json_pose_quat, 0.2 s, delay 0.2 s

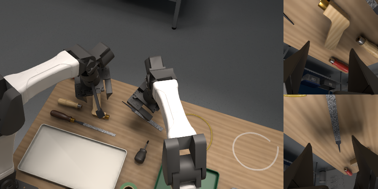R 464 -76 72, 11 27 -96, -95 31 -3, 75. L 439 137 78, 23 8 -97, -48 88 -4, 75. Camera 22 -158 935, 49 15 -86, 33 -94 3
{"right": {"position": [0.464, -0.076, 0.072], "rotation": [0.127, -0.584, 0.799, 0.075], "gripper": 0.075}, "left": {"position": [0.439, 0.137, 0.078], "rotation": [0.120, -0.246, 0.962, 0.010], "gripper": 0.075}}

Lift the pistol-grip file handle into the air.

{"right": {"position": [0.467, -0.064, 0.071], "rotation": [0.136, -0.613, 0.774, 0.077]}, "left": {"position": [0.443, 0.149, 0.076], "rotation": [0.144, -0.213, 0.966, 0.027]}}
